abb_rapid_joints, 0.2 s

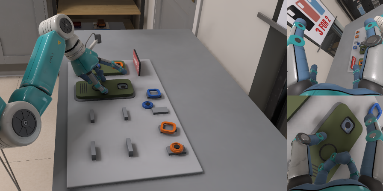R joints 37 5 -41 99 -2 -103 151, 491 -63 34, 56 -11 -82, -20 -98 0, 50, tips 0 -31 123, 73 0 123, 0 33 123, 17 0 79. L joints 36 50 7 105 -62 67 -121, 468 240 395, 29 -95 -7, -96 -29 4, 126, tips 0 73 123, 73 0 123, 0 -73 123, -73 0 123. Torso joints 461. Base. Camera 277 -808 511, 35 75 -55, 92 -39 6
T_ROB_R: MoveAbsJ [37.3,4.8,-41.3,98.8,-2.2,-103.4,150.8], vmax, fine, tool0;
T_ROB_R: g_MoveTo 50.3;
T_ROB_R: Set_thumb [0.0,-31.0,123.0];
T_ROB_R: Set_index [72.9,0.0,122.9];
T_ROB_R: Set_middle [0.0,32.7,123.0];
T_ROB_R: Set_ring [17.2,0.0,79.0];
T_ROB_L: MoveAbsJ [36.1,50.5,7.2,105.4,-62.2,66.9,-121.5], vmax, fine, tool0;
T_ROB_L: g_MoveTo 126.1;
T_ROB_L: Set_thumb [0.0,72.7,123.1];
T_ROB_L: Set_index [72.8,0.0,123.1];
T_ROB_L: Set_middle [0.0,-72.8,123.1];
T_ROB_L: Set_ring [-72.8,0.0,123.1];
Set_torso [461.2];
Set_base [0.0,0.0,0.0];

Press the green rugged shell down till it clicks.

T_ROB_R: MoveAbsJ [36.3,4.9,-41.6,97.3,-2.1,-101.5,151.0], vmax, fine, tool0;
T_ROB_R: g_MoveTo 49.1;
T_ROB_R: Set_thumb [0.0,-31.6,123.4];
T_ROB_R: Set_index [72.4,0.0,123.1];
T_ROB_R: Set_middle [0.0,30.2,123.2];
T_ROB_R: Set_ring [17.2,0.0,78.8];
T_ROB_L: MoveAbsJ [36.3,50.4,7.0,105.0,-62.3,67.0,-121.6], vmax, fine, tool0;
